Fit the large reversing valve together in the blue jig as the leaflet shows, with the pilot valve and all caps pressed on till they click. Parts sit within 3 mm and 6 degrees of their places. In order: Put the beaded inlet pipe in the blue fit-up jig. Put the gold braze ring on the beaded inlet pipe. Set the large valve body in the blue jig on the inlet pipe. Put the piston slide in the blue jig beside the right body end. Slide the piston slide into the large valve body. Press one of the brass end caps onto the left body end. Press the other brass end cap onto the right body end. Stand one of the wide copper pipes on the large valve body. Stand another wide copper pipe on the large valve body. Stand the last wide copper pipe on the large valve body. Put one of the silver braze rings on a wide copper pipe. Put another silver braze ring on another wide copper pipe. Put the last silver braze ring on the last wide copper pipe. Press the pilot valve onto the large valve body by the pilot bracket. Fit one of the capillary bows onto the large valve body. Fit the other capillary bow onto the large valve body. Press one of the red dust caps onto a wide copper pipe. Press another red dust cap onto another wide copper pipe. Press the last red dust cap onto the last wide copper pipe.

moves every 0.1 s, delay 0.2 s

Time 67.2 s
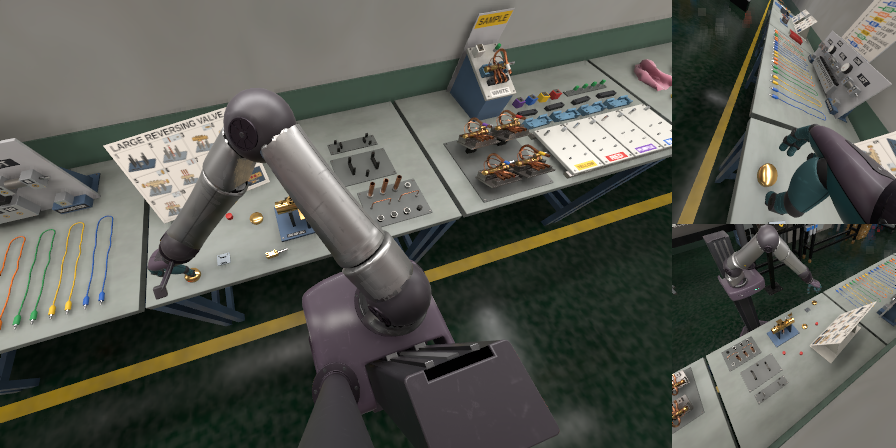C562 R389678300498600499400498507061t515509624i524584625m506585625r490540566l479539559e477564321

R498534509
R500519504
hold
hold
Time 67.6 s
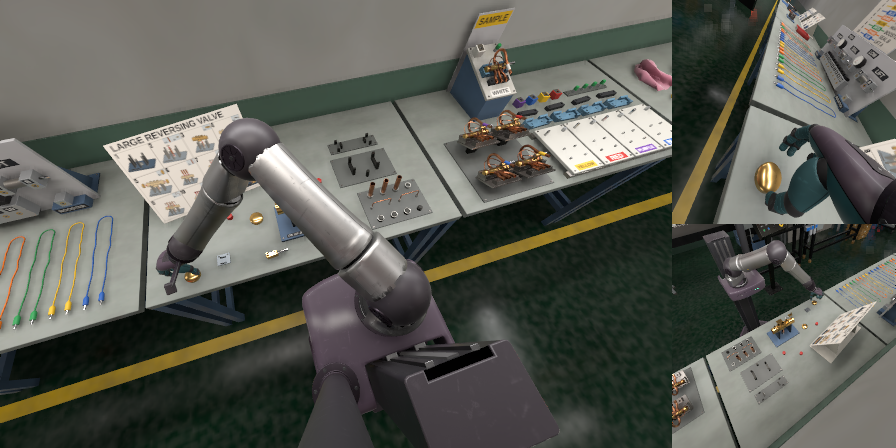C562 R384694305499600500400499504061t515509624i524584625m506585625r490540566l479539559e470578324

hold
hold
hold
R503499500
hold
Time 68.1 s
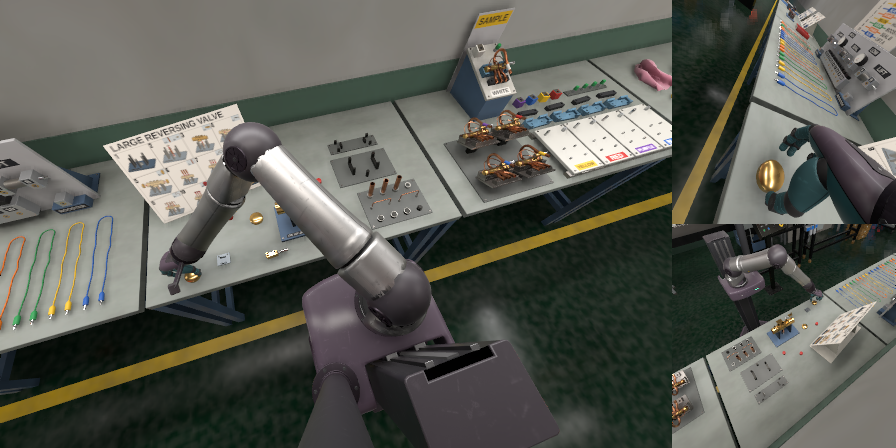C562 R383696306498600500400498504061t515509624i524584625m506585625r490540566l479539559e470580326

R503499500
hold
hold
R502507499
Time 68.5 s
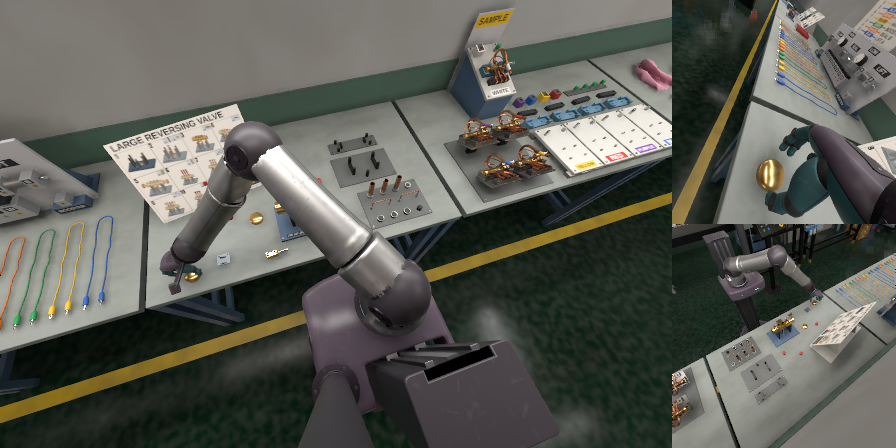C562 R384696306498600500400498504061t515509624i524584625m506585625r490540566l479539559e470580326

R502515499
R502520500e498524511
R502518500
R502512500
hold
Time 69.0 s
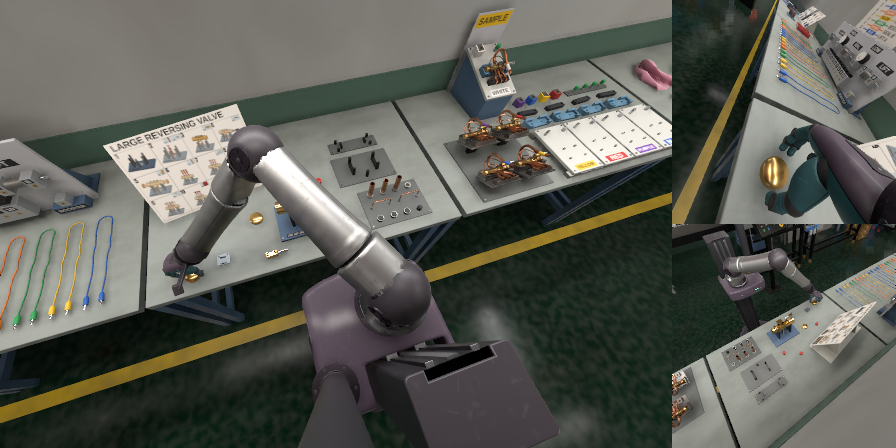C562 R384700306499600500400499504061t515509624i524584625m506585625r490540566l479539559e470584328

hold
R501501499
hold
Rt500506500i500493500m500494500
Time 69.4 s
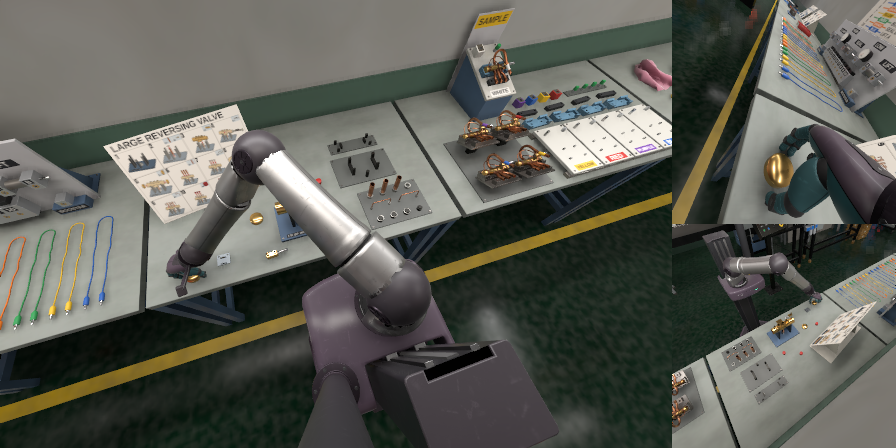C562 R384703306499600500400499504061t515509624i524584625m506585625r490540566l479539559e470588329

Rt500513500i500487500m500488500
Ri500487500m500488500
Ri500494500m500490500
Rt501499500i499504500m500499500
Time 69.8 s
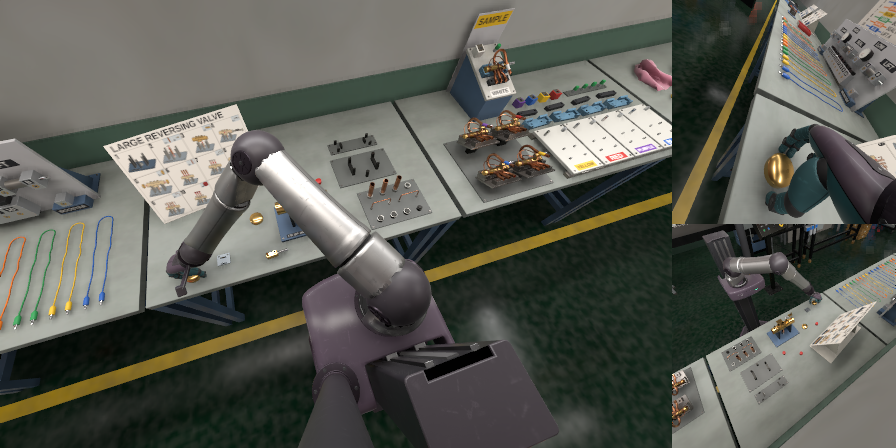C562 R384703306499600500400499504054t514510624i524578625m506579625r490540566l479539559e469588329

Rt501510499i499496500m500497499r500500499l500500499
Rt502522496i498490498m500492497r500500497l500500497
Rt503532493i499484497m499487496l501500497
Ri499487497r500500497
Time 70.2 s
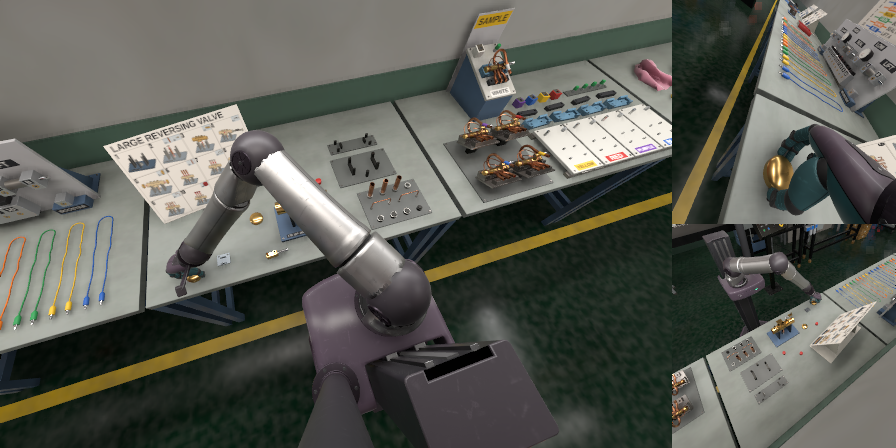C562 R384703306499600500400499504046t515514624i524575625m506573625r490540566l479539559e469587329

Rt503532492i499485497m500486496r500500497l501501498
Rl500500498
Rr500500497l500500498
Rr500500497l500500498
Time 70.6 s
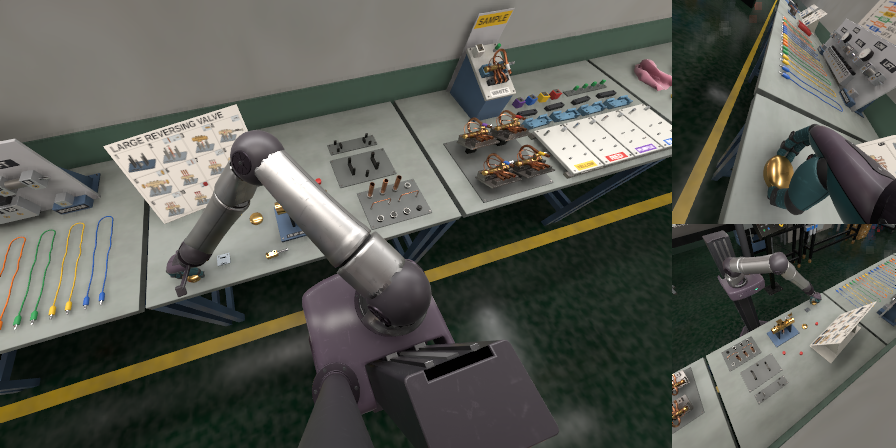C562 R384703306499600500400499504041t515516624i524572625m506572625r490540562l479540556e469587329

hold
Rr500501498l500501498
Re495497493
Re490492484
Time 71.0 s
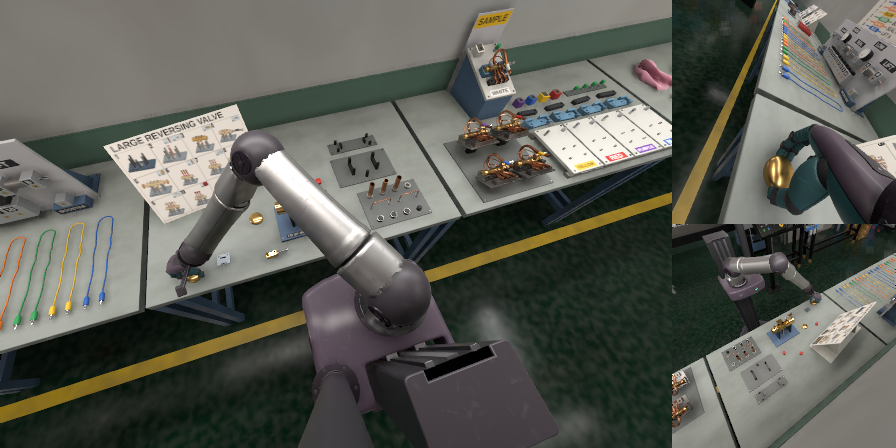C562 R384703306499600500400499504041t515516624i525571625m507572625r490540559l479540553e469587329

Ri497485496m499486495r500501499l500501498e488487478
Re489489479
Re490493482
Rr499501499e492494484
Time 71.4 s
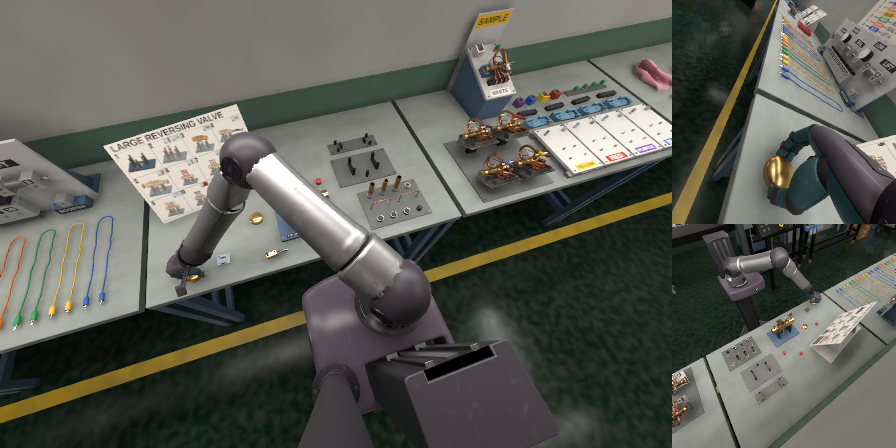C562 R384703306499600500400499504041t515516624i524572625m506572625r490541557l478541551e467584324

R502495500501500500500
R503487502501500499500
R509482506501498494500
R517481512502497488500
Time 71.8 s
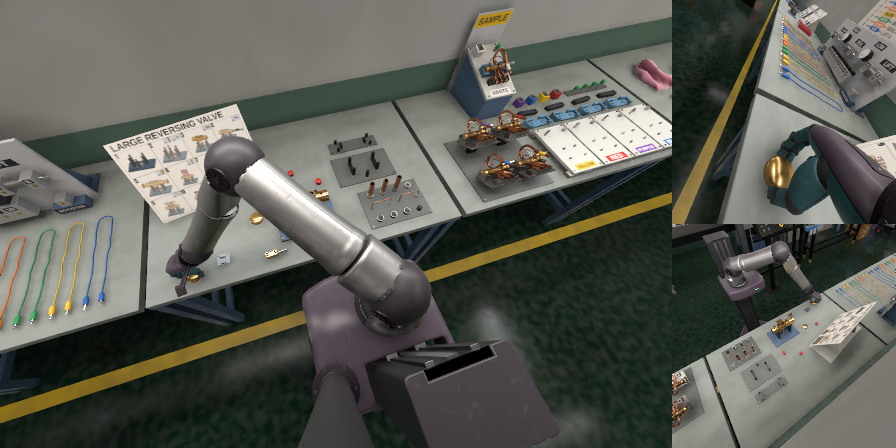C562 R384702306499600500400499504041t515516624i524572625m506572625r490542556l478542551e464580318

R523483516502496483500e481473422
R524483520503497480500e482485425
R525484522503497479500
R527485523504497478500
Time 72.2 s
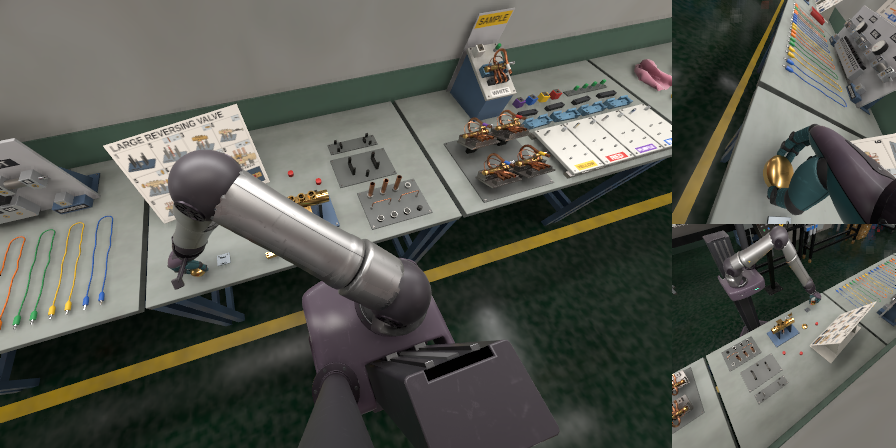C562 R390697310513599502401513500041t515516624i524572625m506572625r490542556l478542551e461571302

R528486523504497477500
R529487522504496477500
R528488522503496477500
R528489522503496477500t501532492r500501499
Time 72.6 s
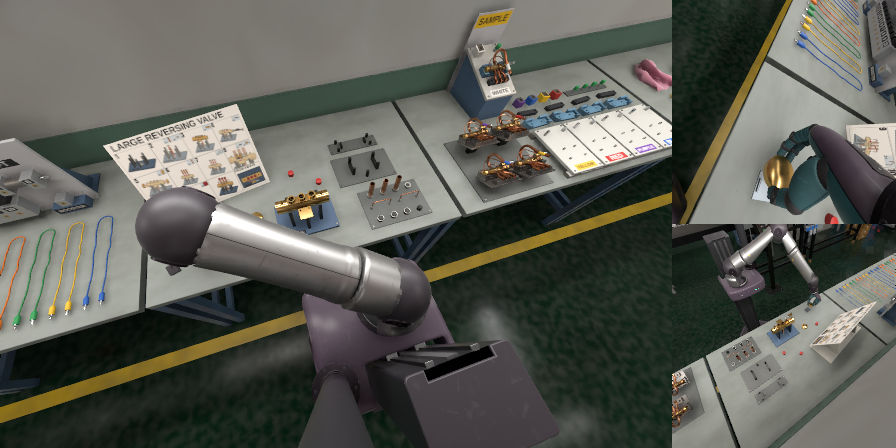C562 R400692319537592507407538498041t515516624i524572625m506572625r490542556l478542551e457570285

R528489522503496477500
R528489521503496478500
R529490521503496478500e491520498
R529490522503496478500
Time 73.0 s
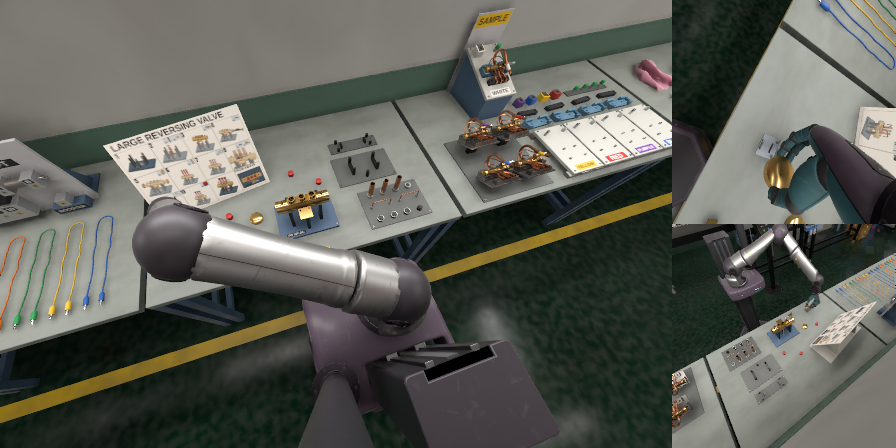C562 R410688327560579512421561496041t514516624i524572625m506572625r490543556l478542550e455574281

R529490522503496478500
R528490521503496478500
R529490521503496478500
R529491521503496478500
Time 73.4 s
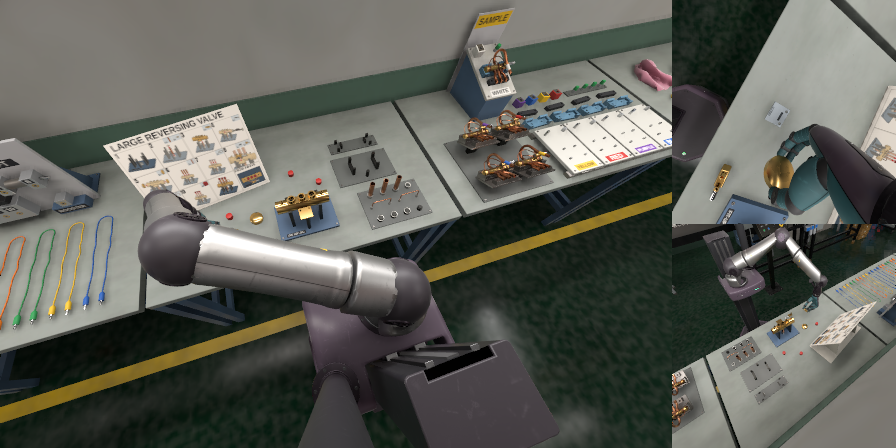C562 R420684335577561518439579495041t513516624i524572625m506572625r490543556l478542550e452580282

R530491521503496478500
R530491522504497478500
R530491521503497478500
R530491522503496478500
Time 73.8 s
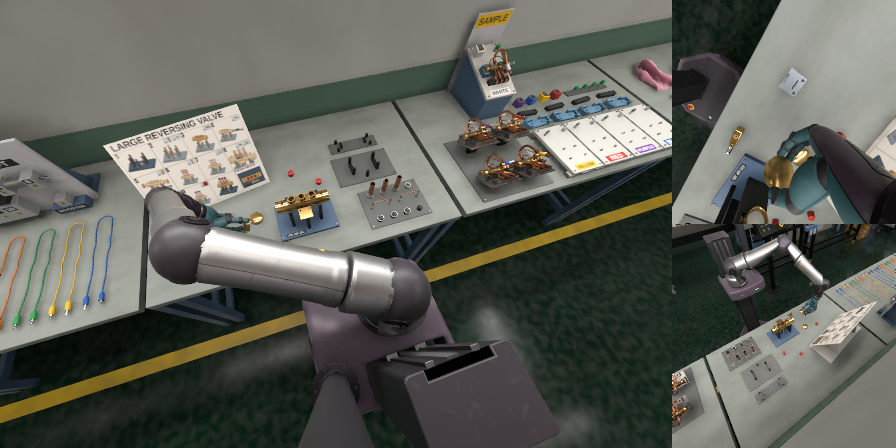C562 R430681342589538524462592496041t513516624i524572625m506572625r490543556l478542550e450587284

R531492521503496479500t504532492e495526504
R532496520503496480500
R530501517502497484500
R525507512501498490500
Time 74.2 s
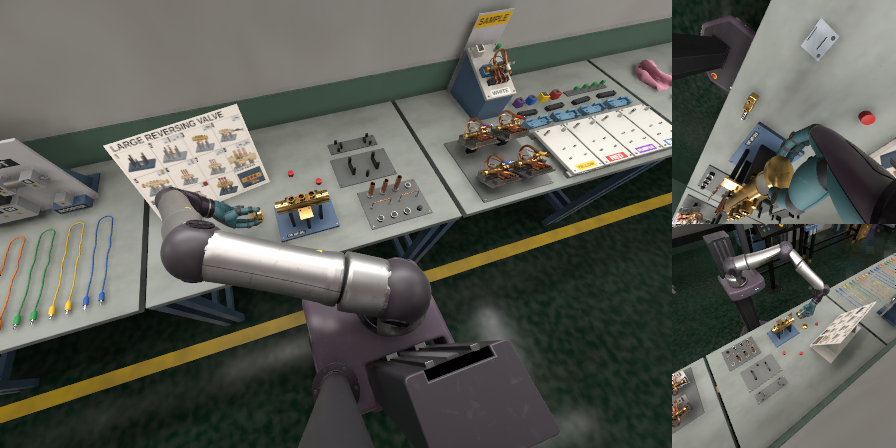C562 R441677350595513529487599499041t514516624i524572625m506572625r490543556l478542550e448595286

R517508507
R510505503
hold
hold
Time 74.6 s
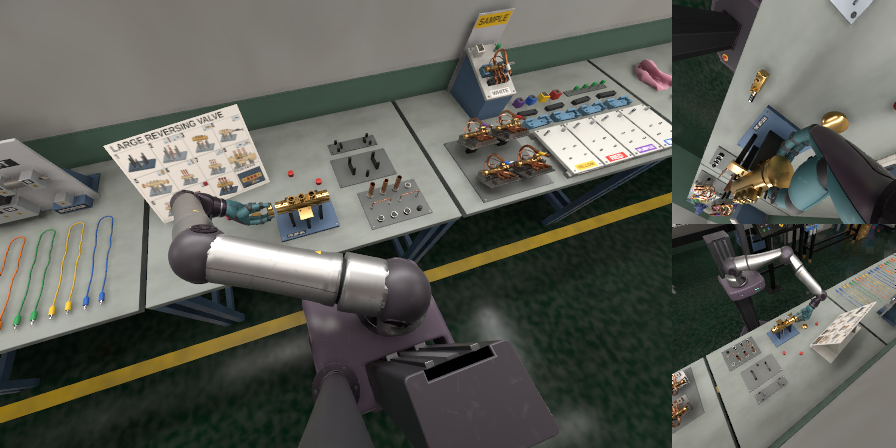C562 R448679355595501531499600500041t514516624i524572625m506572625r490543556l478542550e447601287

hold
R504500500500501500500
R508501501501502499500
R510501501
R509501501
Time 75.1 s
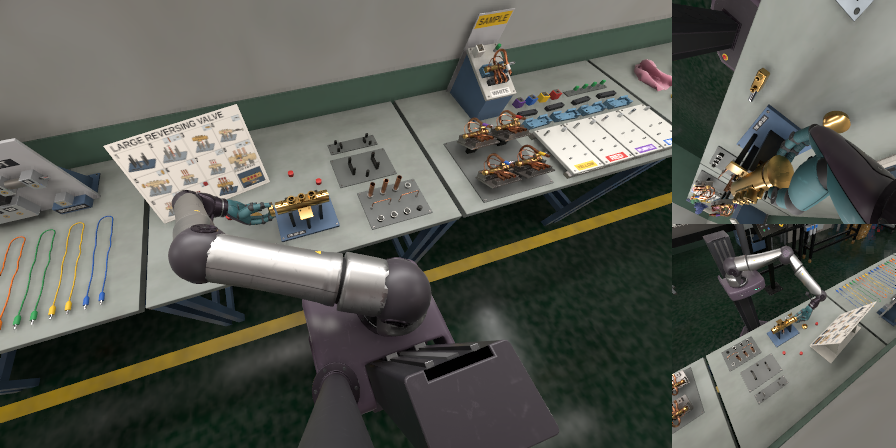C562 R449679355595501530499600500041t514516624i524572625m506572625r490543556l478542550e447601287

R508500501500500500500
R509499502
R511499502
R512499503
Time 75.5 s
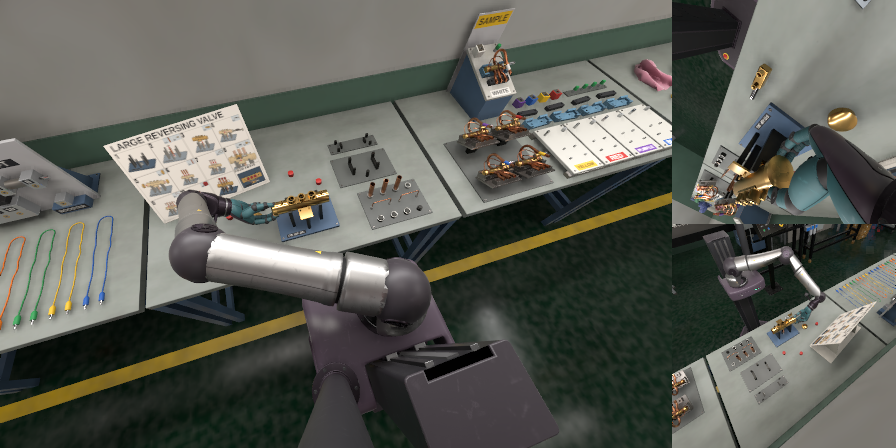C562 R451679355596500529500600501041t514516624i524572625m506572625r490543556l478542550e448601288

R511500502
R510500502
R507500501
hold
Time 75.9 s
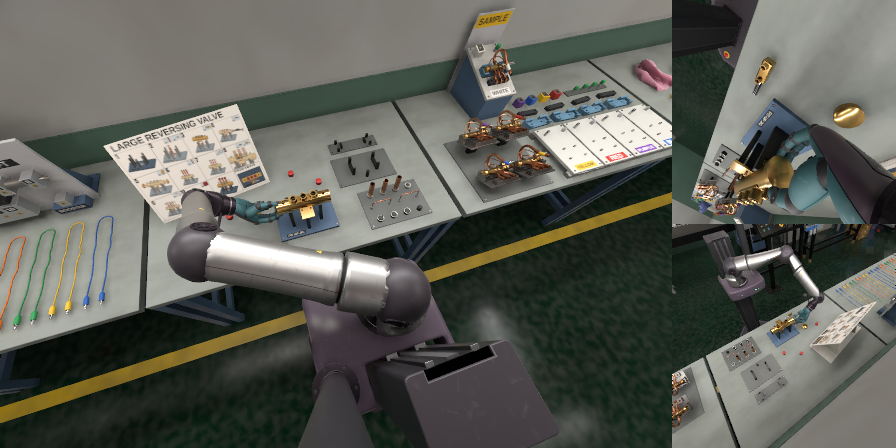C562 R455679356596500529500600500041t514516624i524571625m506572625r490543556l478542550e448600288

R502500500
R499500499
R496500498
R494500497
R494500497
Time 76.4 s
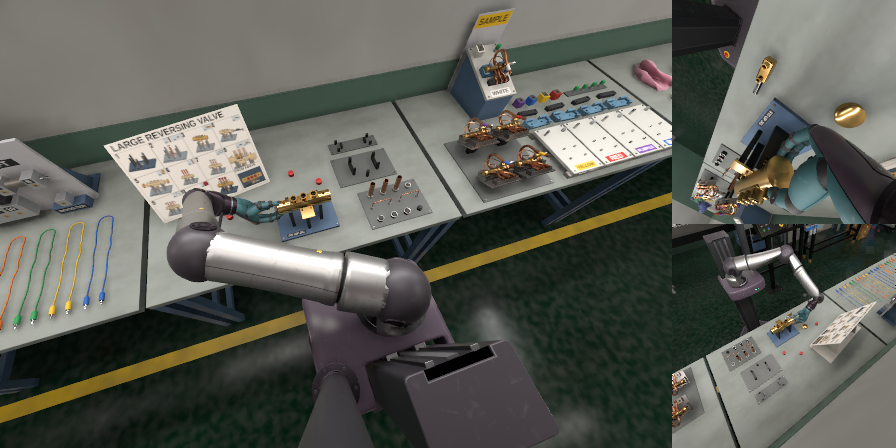C562 R455679357596500529500600500041t515516624i524571625m506572625r490543556l478542550e448599288

hold
hold
hold
hold
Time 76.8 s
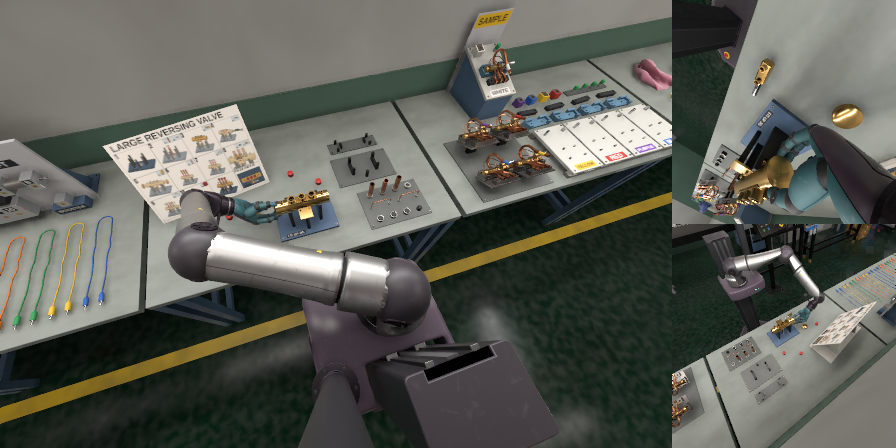C562 R453679356596500529500600500041t515516624i524571625m506572625r490543556l478542550e447600288

Rt501517497i499492498m500493498
Rt500501500i500499500m500499500
Rt500498500i500502500m500502500
Rt500496500i500504500m500504500
Rt500492500i500512500m500511500r500499502l500499501
Rt501493499m500511500r500498506l501498505
Rt501497500r500499504l500499504
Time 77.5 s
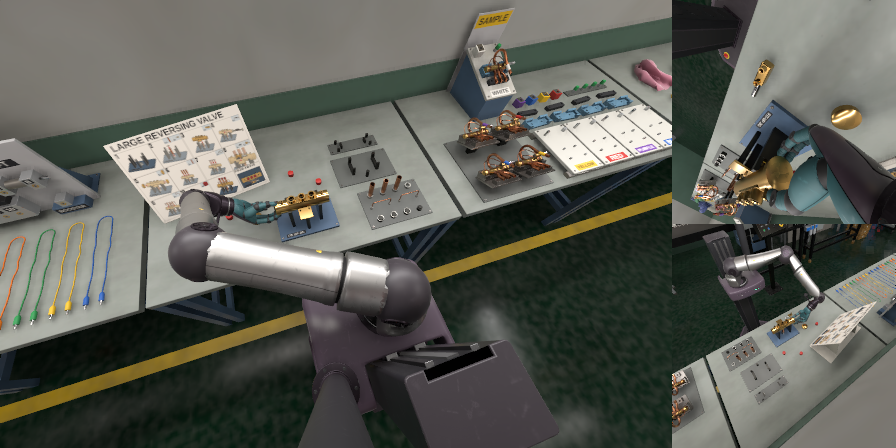C562 R453679356596500529500600500046t514512625i524573625m506574625r490543556l478542550e447600288

Rt500501500r500497504l501498504
Rr500499505l500499504
Rt500502500l501499504
Rl500501503
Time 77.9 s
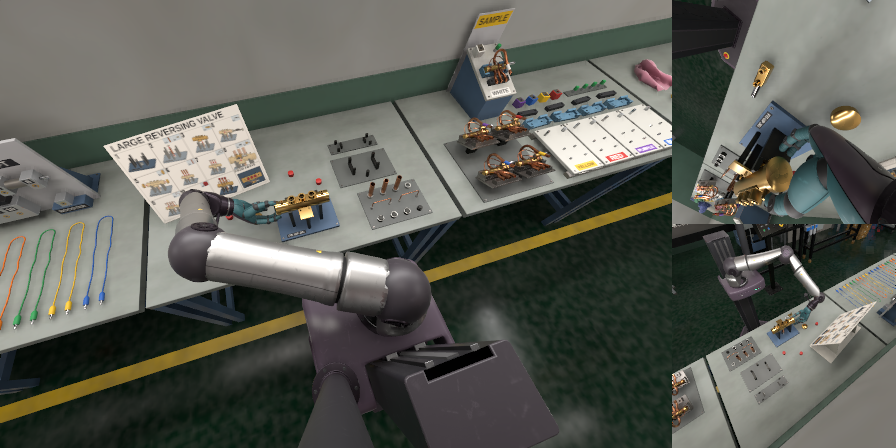C562 R453679356596500529499600500062t515507624i524584625m506585625r490541561l478540555e448600288

Rr500500502l501500502
Rr500500501l500500501
hold
R496499498
R487498495
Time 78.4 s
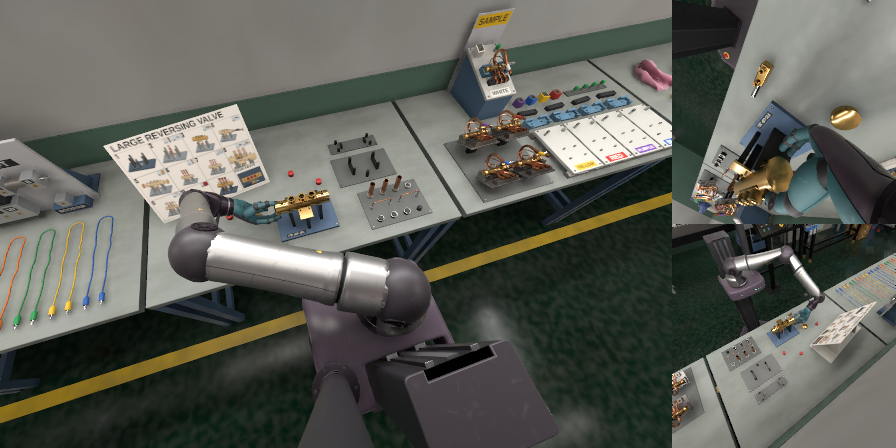C562 R453679356596500529499600500061t515509624i524584625m506585625r490540566l479539559e448600288

R480495493501502502500
R478489494503504505500e500501502
R482487497506508509500e501495502
R488491501508511512500e502492503
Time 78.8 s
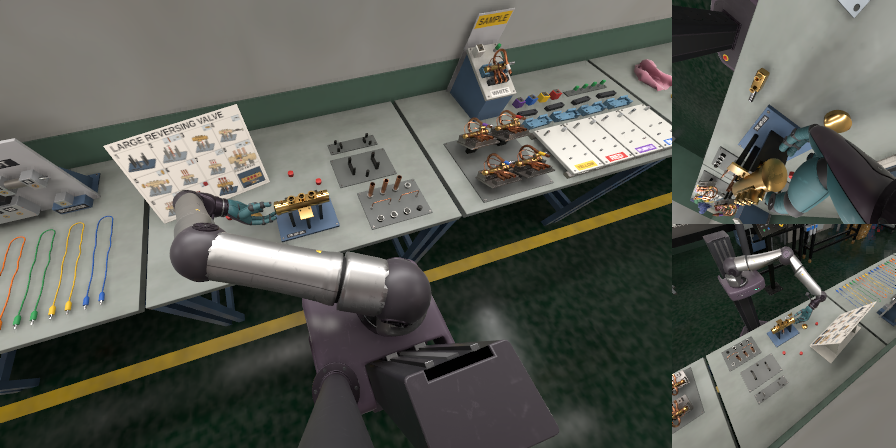C562 R448679354596501528498600501061t515509624i524584625m506585625r490540566l478539559e448601288

R492498503509513515500
R495502504510514515500
R496502505510514516500
R496502504511514516500
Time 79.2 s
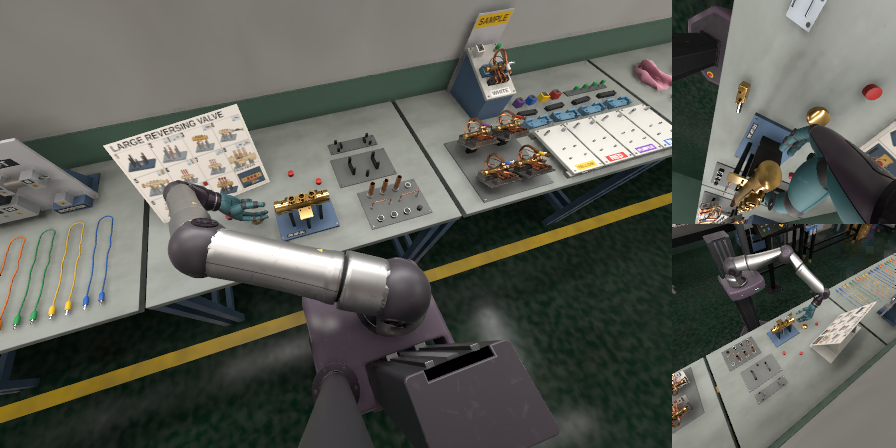C562 R443677354598513517485598511061t515509624i524584625m506585625r490540566l478539559e448599289

R496502504510514516500
R496503503510514516500
R496503504510514516500
R496502504510514516500
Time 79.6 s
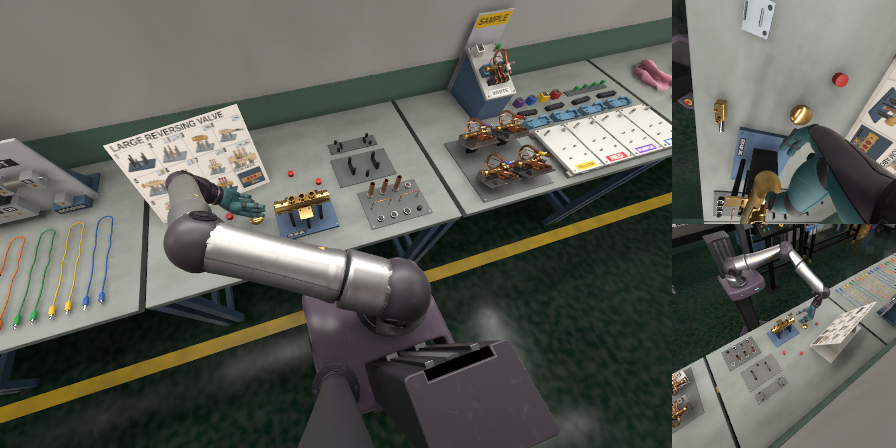C562 R441679355595532502469591528061t515509624i524584625m506585625r490540566l478539559e449593290

R496502504511514516500
R497502503511514516500
R497503503510514516500
R497502503510514516500
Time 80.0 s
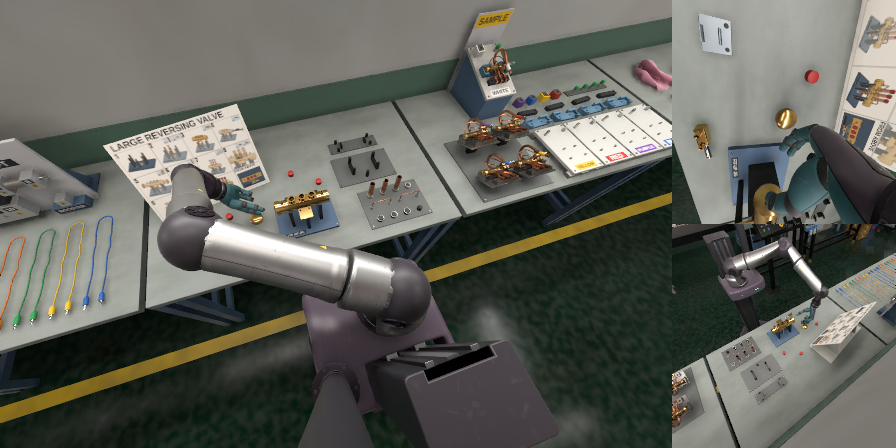C562 R439680356588548492460581543061t515509624i524584625m506585625r490540566l478539559e450589289

R497502503510514516500e501491489
R497502503511514516500
R497503502511514516500
R498503502510513516500
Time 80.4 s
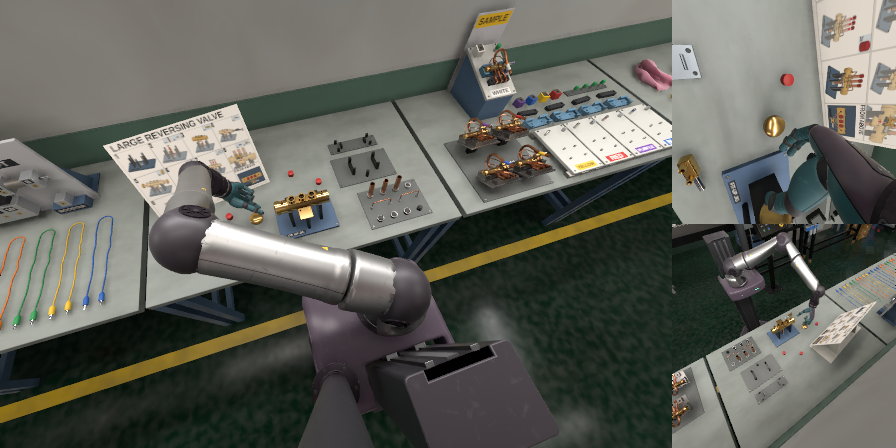C562 R437682357575565485454567559061t515509624i524584625m506585625r490540566l478539559e451584286

R498503503510513516500
R498503503510514516500
R497503502510514515500
R497503501510514515500
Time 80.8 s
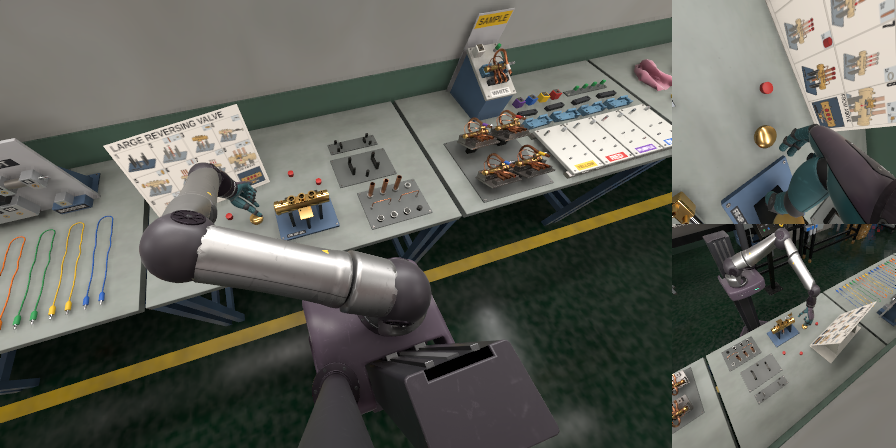C562 R435684358559579483454550573061t515509624i524584625m506585625r490540566l478539559e452581282

R498503501510514516500
R498504501511514516500
R498504502511514516500
R498504502511514516500
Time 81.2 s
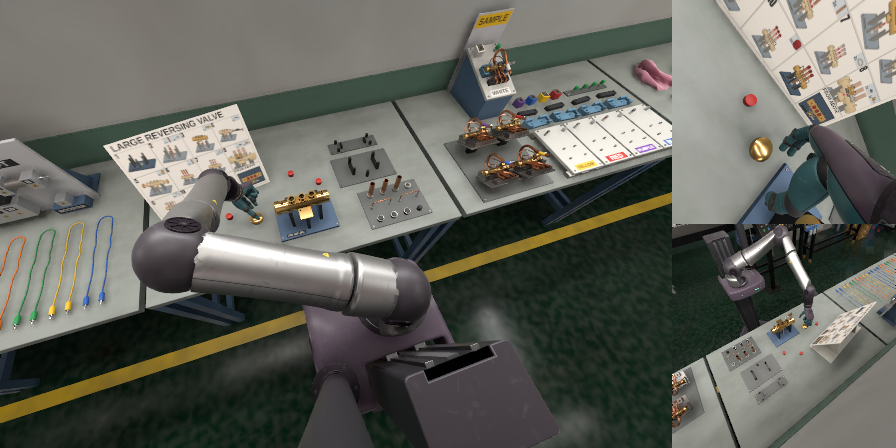C562 R433686359540590484460532586061t515509624i524584625m506585625r490540566l478539559e453578278

R498504502510514516500
R498504501510514516500
R498506500510513515500
R498510500510513515500
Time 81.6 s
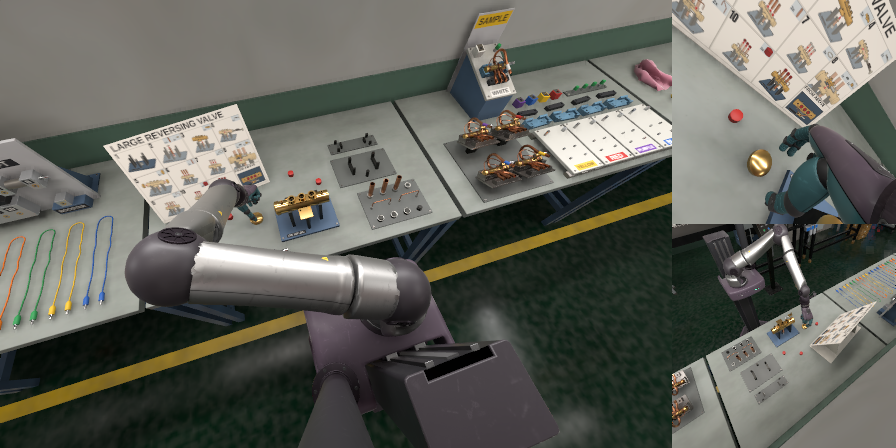C562 R431688360520598491470515594061t515509624i524584625m506585625r490540566l478539559e453578274

R499514500508511512500
R500518500506508509500
R500516501504505505500
R501511500
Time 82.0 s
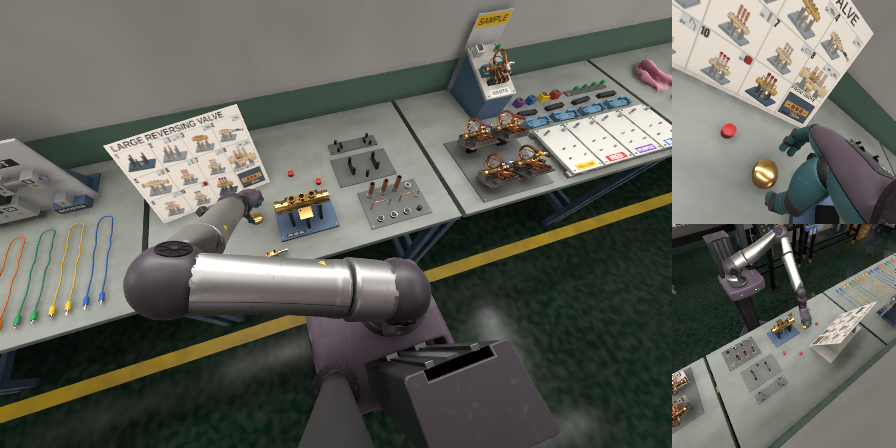C562 R429692361503600500483501599061t515509624i524584625m506585625r490540566l478539559e452581271

hold
hold
hold
R501507499
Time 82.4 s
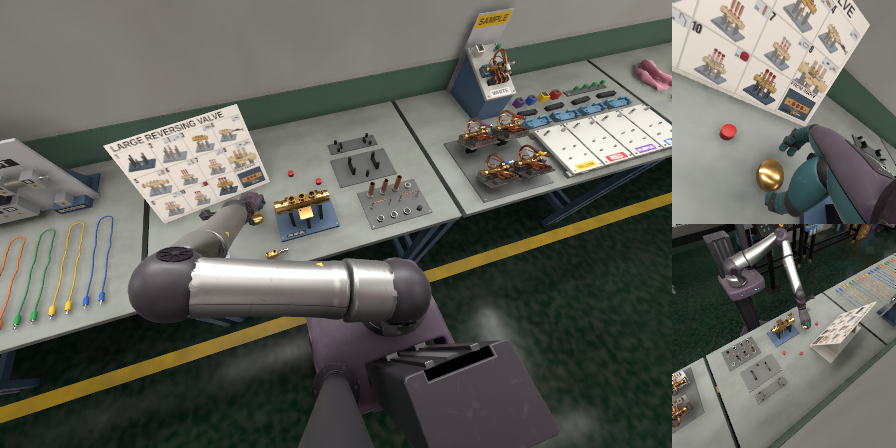C562 R429696361500600503487497599061t515509624i524584625m506585625r490540566l478539559e450585270

R501515499
R502520500
R502518500
R502512500
hold
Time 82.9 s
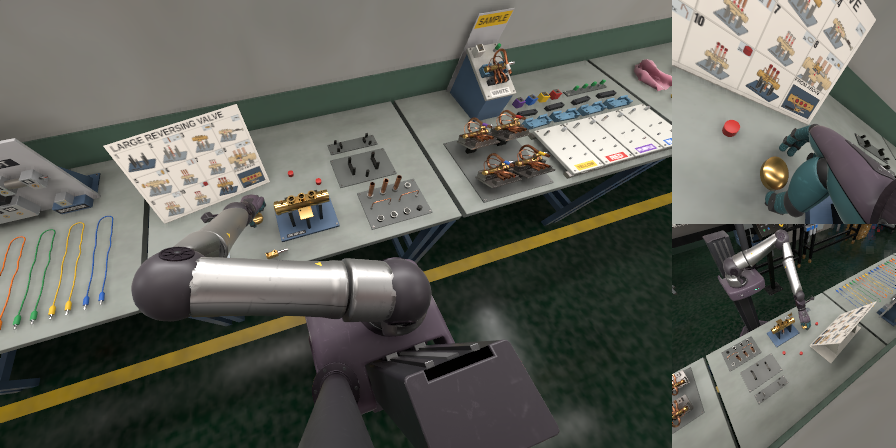C562 R429700361500600502486498599061t515509624i524584625m506585625r490540566l478539559e449587271

hold
hold
Rt500512500i500488500m501488500
hold
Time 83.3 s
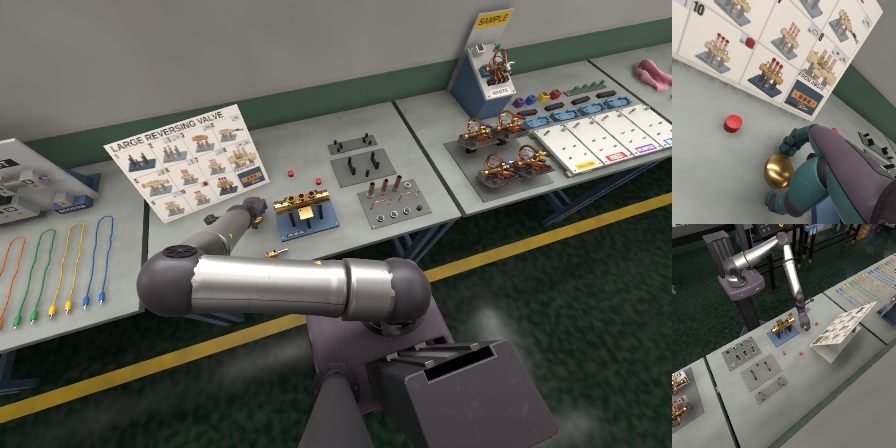C562 R429703361500600502487498599061t515509624i524584625m506585625r490540566l478539559e449589272

Ri500488500m500488500
R502500500500500500500t501510500m500501500
Rt501505499i500497499m500498499
Rt502517497i499492498m500493498r500501498l501501498
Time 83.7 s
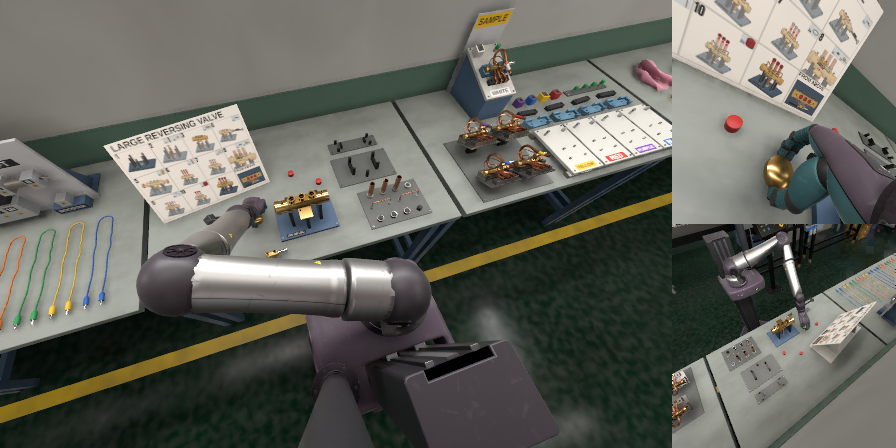C562 R429703361500600502486498599044t514515625i524573626m506574625r490540566l478539559e449589273

Rt502527494i498486497m499486496r500500497
Rt502530493i498485497m499486496r500500497l501500497
R501500500t502531492i498484496m500485496r500500497l500500498
Ri498484496r500500497l500500498
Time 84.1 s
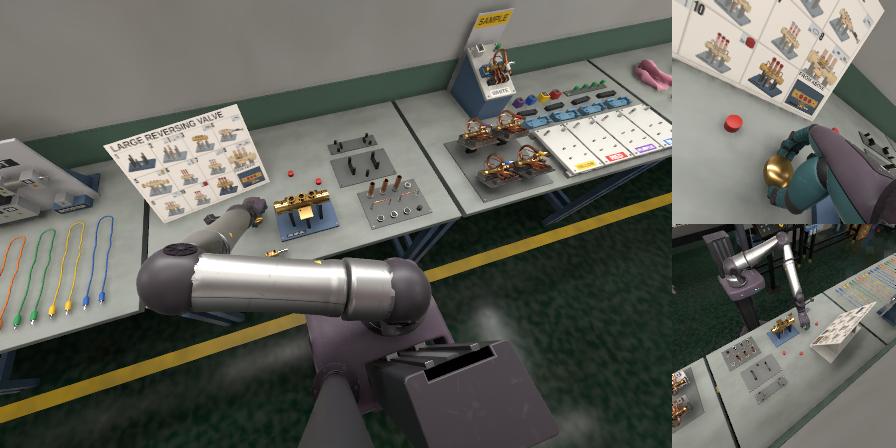C562 R429703361500600502486498599041t515517624i524572625m506573625r490540564l479540558e449588273

Rt503532492r500500497l500500498
Rr500500497l501501498
hold
Rr500501497l500501498
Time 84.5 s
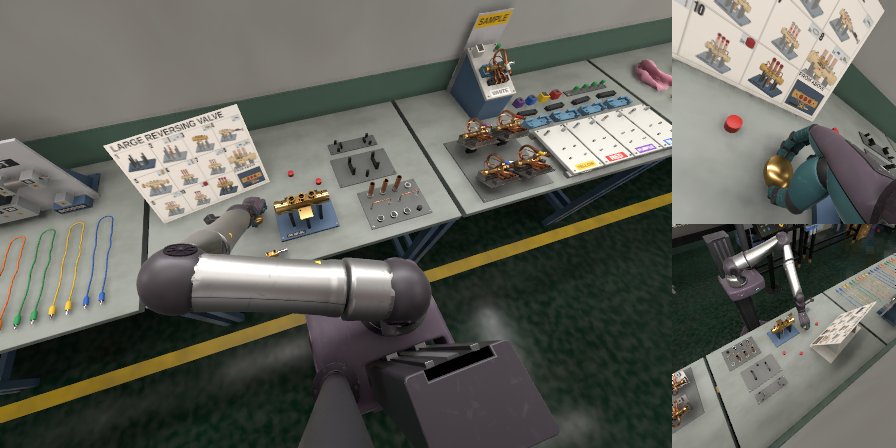C562 R429703361500600502486498599041t514517625i524572625m507573625r490540560l479540554e449589273

R502495500
R502485501
R501470505r500501499l500501498
R499454512
R500444519500500501500
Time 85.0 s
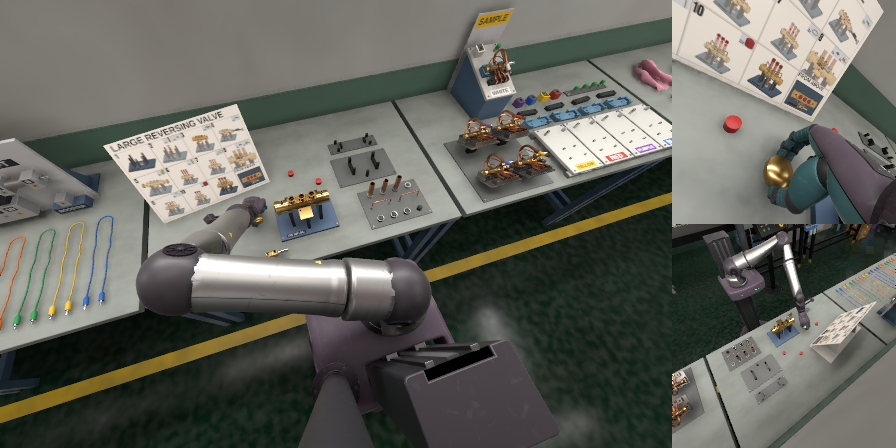C562 R429702361500600502487498599041t514517625i524572625m507573625r490541557l478541553e449588272

R504439525498501503500r499501499e516461511
R514442526495502507500e525448528
R525450525492504512500e541435549
R534462522490505516500e556431565
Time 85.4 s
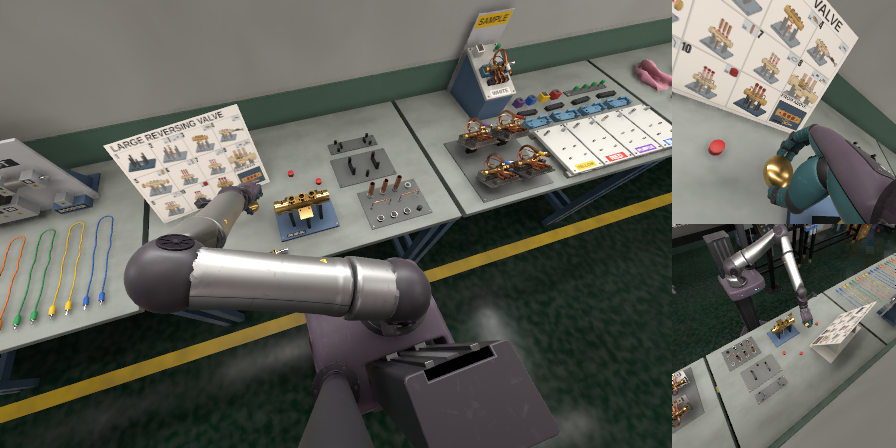C562 R429685367499600502487498599041t514517625i524572625m507573625r490542557l478542551e453577273

R537475517490505517500e566439572
R536485512490505516500e572451571
R532492507491504515500e573465567
R528495505492504513500e574476563
